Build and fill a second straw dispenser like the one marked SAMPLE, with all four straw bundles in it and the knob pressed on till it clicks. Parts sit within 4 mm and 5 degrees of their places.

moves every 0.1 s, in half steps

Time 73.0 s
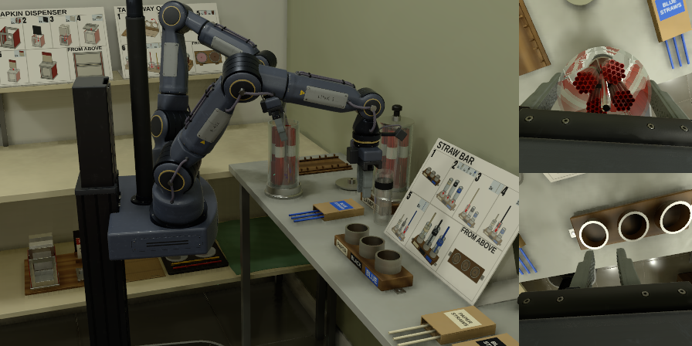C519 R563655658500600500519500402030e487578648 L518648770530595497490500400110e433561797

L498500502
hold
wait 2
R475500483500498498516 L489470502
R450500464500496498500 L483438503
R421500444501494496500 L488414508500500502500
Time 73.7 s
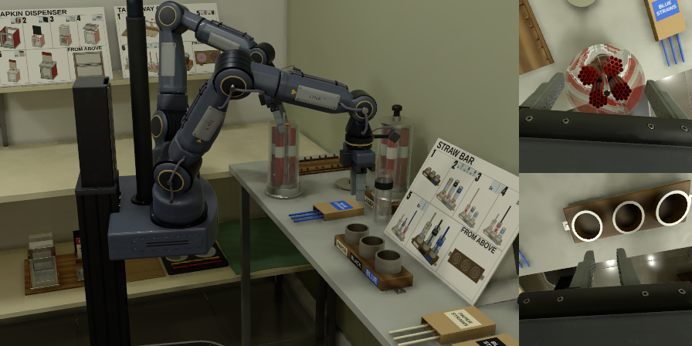C519 R557655652502600500521500402036e482576647 L517640770530595497490500401110e430562800

R407502433503490496500 L507410516499496506500
R400504426503490496500 L541424522499494514500
R400504424500490498500 L572448530502492521500
R397504421500490498500 L594484532503492519500
R397504423503490496500 L598516529500494512500
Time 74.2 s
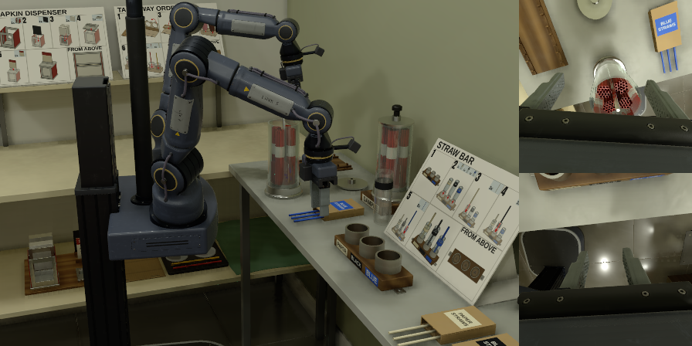C519 R531657632505600502530501405046e460567646 L532627777517599499496499400110e442561791

R394502425503490496500 L593544526501496506500
R398502426501490496500 L585562522501498504500
R395502423501490496500 L582576518501498504500
R397502423501490496500 L576582517499496504500
R396502425500490498500 L568586515499496504500
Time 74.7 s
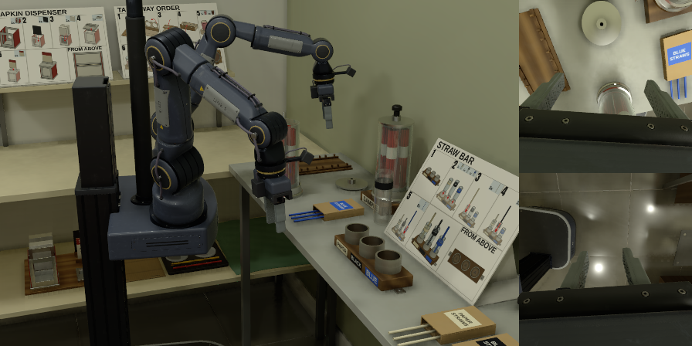C519 R504658612509600504538501407046e445563652 L554644782511599499499499400110e468569782

R396504425500490498500 L562590514501496504500
R397504423501490496500 L557596511501496506500e585562482
R397504423501490496500 L553598510500496508500
R395504423501490496500 L549600509500496508500
R398504426502490498500 L543594508500496508500
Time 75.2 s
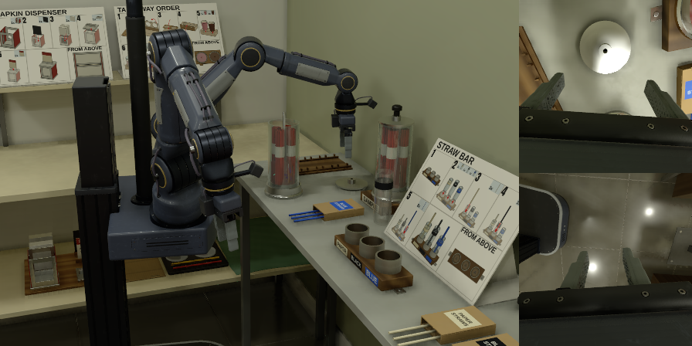C519 R477659592512599507546500411046e445563653 L569669784503600500502500400110e490586778

R396502425500490498500 L533582508501496506500
R398504426501490496500 L525562507499496504500
R394504425501490496500 L513534505
R402504428501490496500 L504510501500500500500
R416502439500492498500
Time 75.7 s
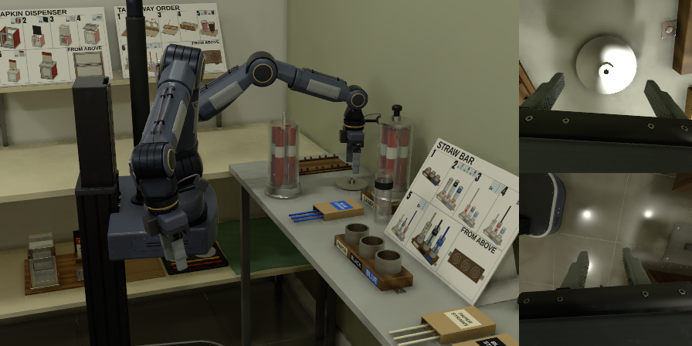C519 R452661572514599509553500415046e453570639 L574680785500600500504500400110e499598779

R435502455500494498500
R464500477 L497498504
hold
hold
hold
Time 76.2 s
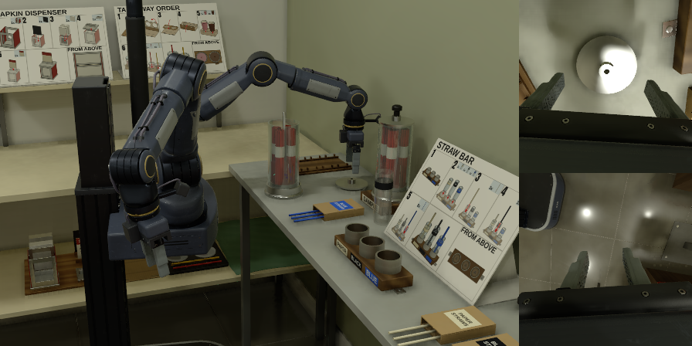C519 R445661568515598510555500416046e454574632 L574680785500600500504500400110e499598779

hold
hold
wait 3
L498520500500500500460
L496542499500500500460
L496550499500500500460
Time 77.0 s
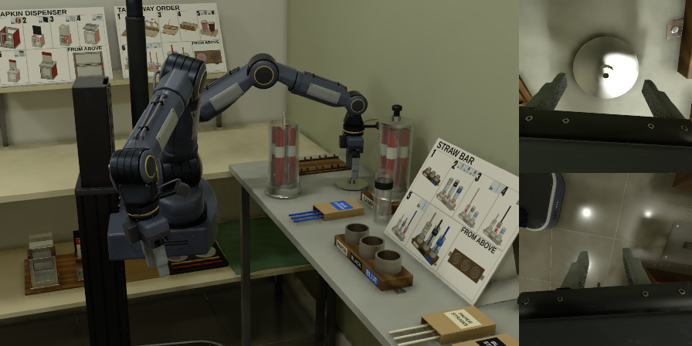C519 R445661568515598510555500416046e454574632 L573686785500600500504500400096e500599778

L498542500498500500460
L498534500498500500461
L498524502
hold
L498502502
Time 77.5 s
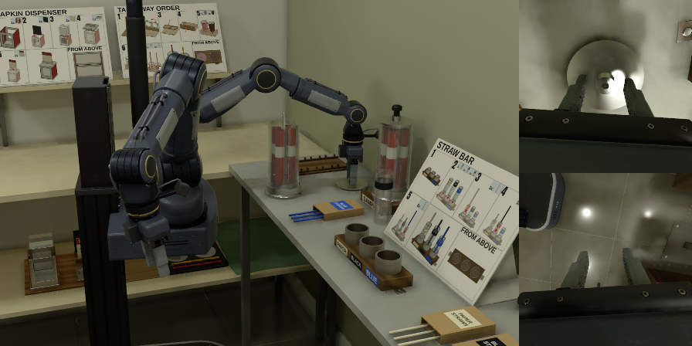C519 R445661568515598510555500416046e454574632 L573693784500600500504500400050e502602779

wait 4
L498498502500500500460
L498498502500500500460
L498500502500500498460
hold
L498498502500500500460
L500498502500500500468
L500498502
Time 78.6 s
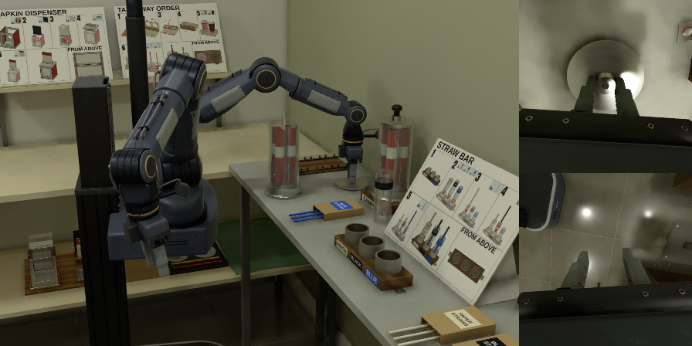C519 R445661568515598510555500416046e454574632 L573693784500600500504500400025e502602779

hold
L496482501
L493454503
L487424506
L476406508500502500500
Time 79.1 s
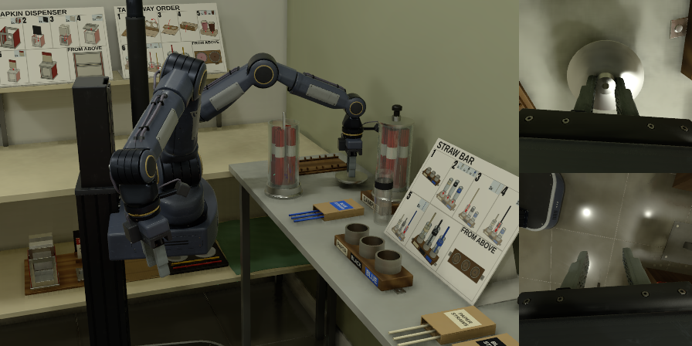C519 R446661568515598510555500416046e454574632 L572685785500600500504500400025e499598779

L468398510500504500500
L463398513500504502500
L461396513500504502500e455448502
L457398512
L451402509500504500500
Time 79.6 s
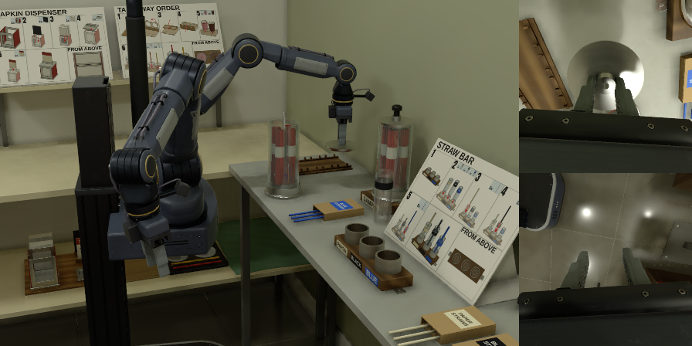C519 R445661568515598510555500416046e454574632 L563658787500600500501500400025e487582780

L446406508500504500500
R497498504 L440410507500504500500
L432412503500504500500
L425420500500506502500
L417424496500506502500
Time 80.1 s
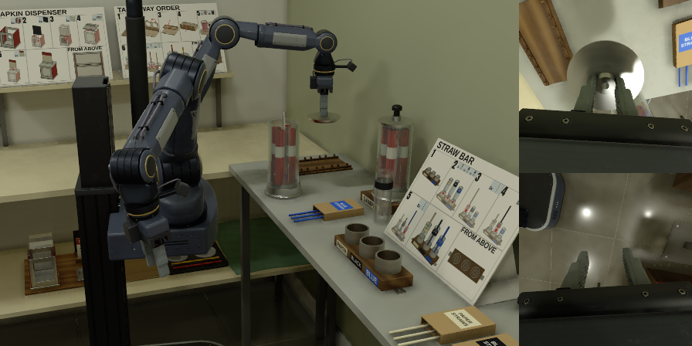C519 R445661568515598510555500416046e454574632 L547635788501600500496500400025e469569784

L412432491500506502500
L409440489500506500500
L417454488500506500500
L429466488500506500500
L453480491
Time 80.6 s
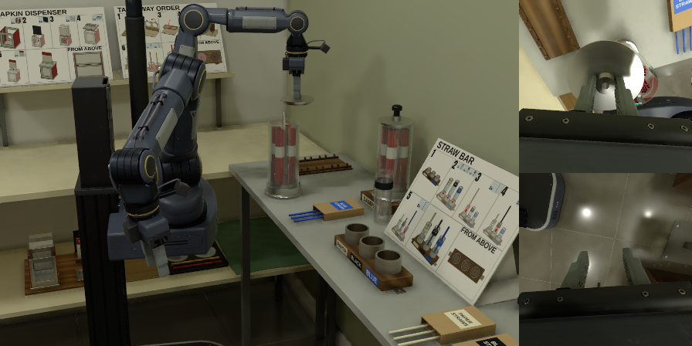C519 R445661568515598510555500416046e454574632 L526621785501600500491500400025e447562790

L478490496
hold
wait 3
L497500504
hold
hold
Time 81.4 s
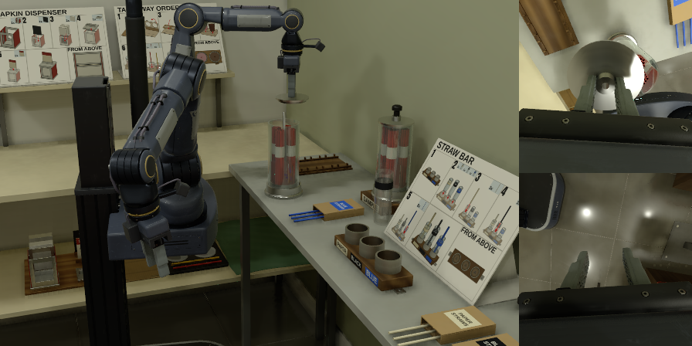C519 R445661568515598510555500416046e454574632 L523620784500600500490500400025e445561792

hold
L486502477
L474508452
L467512439
L467516441
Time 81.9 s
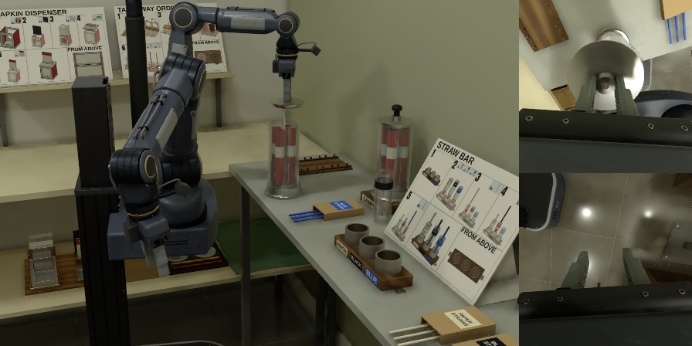C519 R445661568515598510555500416046e454574632 L519622774501600500490500400025e442561791

L477522461500500502500
L489528482
L496524497
L498516502
L497508504
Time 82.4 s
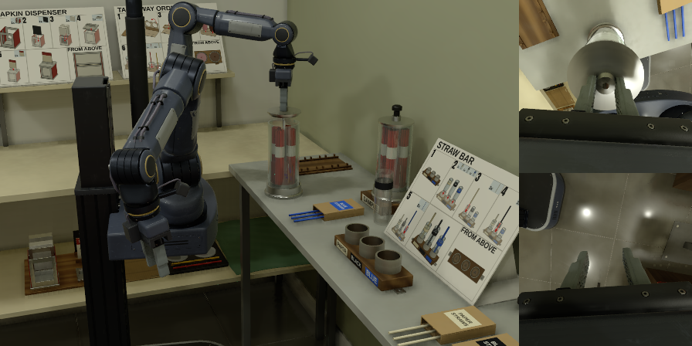C519 R445661568515598510555500416046e454574632 L516628770500600500490500400025e442561791

hold
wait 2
L498500502
L498502502
L498504502
L498508502
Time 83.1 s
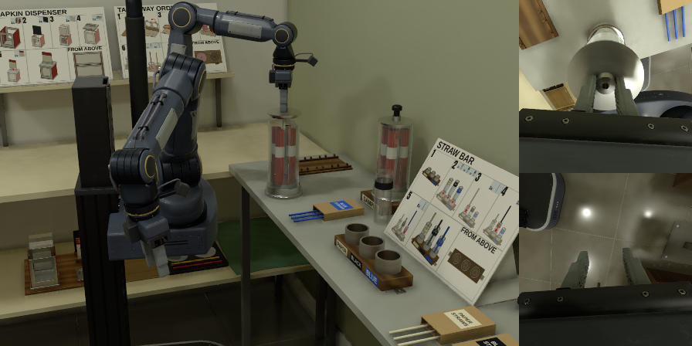C519 R445661568515598510555500416046e454574632 L517629770500600500490500400025e442561791

L497510504
L497512504
L498512502
L498510502
L498510502
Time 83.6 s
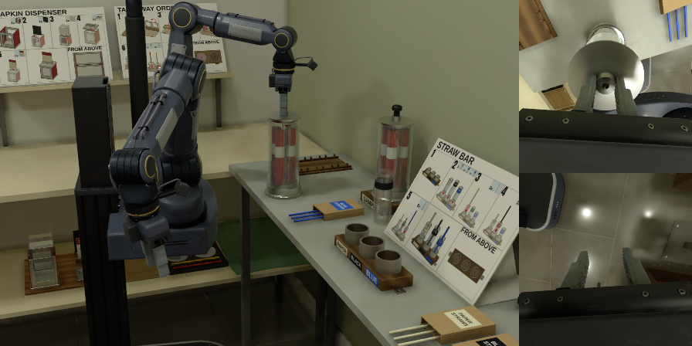C519 R445661568515598510555500416046e454574632 L516632770500600500490500400025e442561791

L497510504
L499512504
L500510502
L498510502e500500492
L498510502
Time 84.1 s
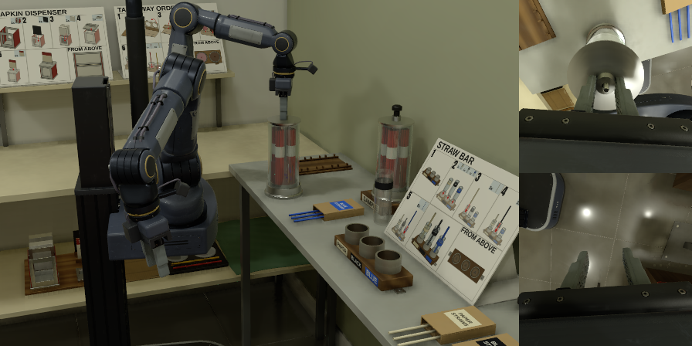C519 R445661568515598510555500416046e454574632 L516635770500600500490500400025e443561790

L498510502
L497506504
L498498502
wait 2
L499500504
hold
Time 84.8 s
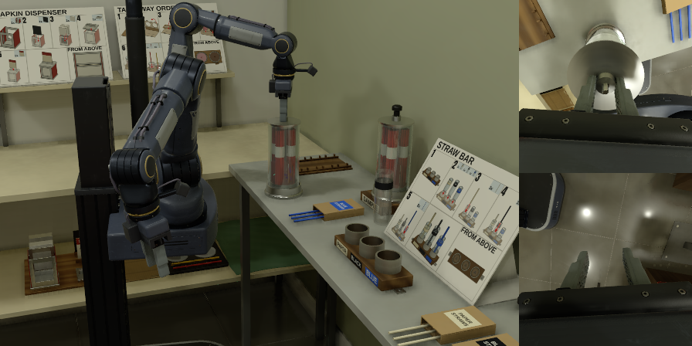C519 R445661568515598510555500416046e454574632 L517636770500600500490500400025e443561790

hold
L498500502500500500523
hold
hold
hold
hold
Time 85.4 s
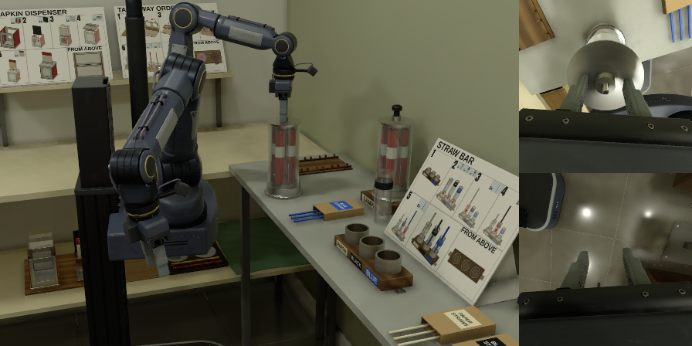C519 R445661568515598510555500416046e454574632 L516636770500600500490500400048e443561790

hold
L497478504
L497454506
L491436513
L483434523
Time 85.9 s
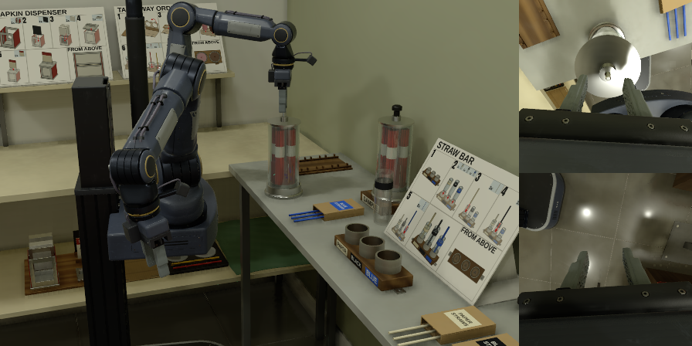C519 R445661568515598510555500416046e454574632 L515627772500600500490500400048e441561791

L475446536
L474464540
L480480529
L491494513
hold
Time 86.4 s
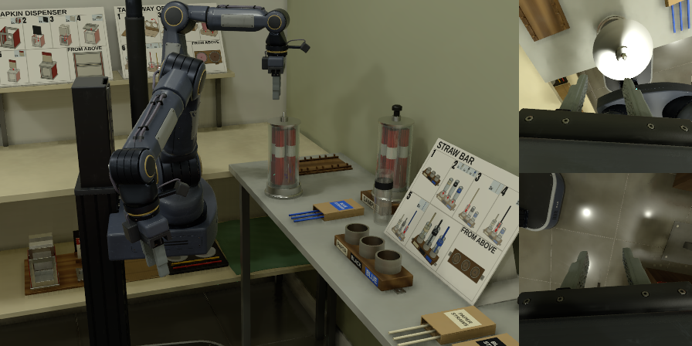C519 R445661568515598510555500416046e454574632 L511620778500600500490500400048e435561796

L500500502
hold
B499497505
B498491514
B496484524
